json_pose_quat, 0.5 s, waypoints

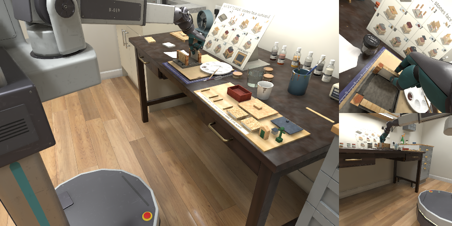R 780 137 827, -4 5 -100, 96 -28 -5, 0, tips 16 40 122, 16 59 122, 7 33 73, -8 29 67, -17 30 59. Base. Camera -150 -777 1267, 53 65 -54, 77 -64 -2
{"arm": {"position": [0.780, 0.137, 0.827], "rotation": [0.031, -0.799, -0.601, -0.002], "gripper": 0.000, "thumb": [0.016, 0.040, 0.122], "index": [0.016, 0.059, 0.122], "middle": [0.007, 0.033, 0.073], "ring": [-0.008, 0.029, 0.067], "little": [-0.017, 0.030, 0.059]}, "base": [0.000, 0.000, 0.000]}

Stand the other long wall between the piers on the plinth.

{"arm": {"position": [0.780, 0.136, 0.820], "rotation": [0.028, -0.798, -0.603, -0.004], "thumb": [0.017, 0.057, 0.115], "index": [0.019, 0.043, 0.116], "middle": [0.007, 0.032, 0.072], "ring": [-0.008, 0.029, 0.064], "little": [-0.016, 0.031, 0.059]}}
